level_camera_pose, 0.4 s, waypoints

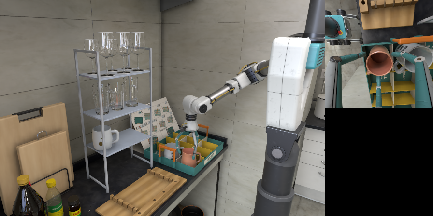R 154 648 1192, 0 100 0, -32 0 95, 90, tips 0 -51 199, 44 26 199, -45 26 199. Base. Camera 746, 0 31 95, 100 -1 0
R539662548500600500468500595090t500500500i500500500m500500500 B500500500

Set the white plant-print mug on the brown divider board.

R534642546495600504462494592109t500490500i508504500m492505500
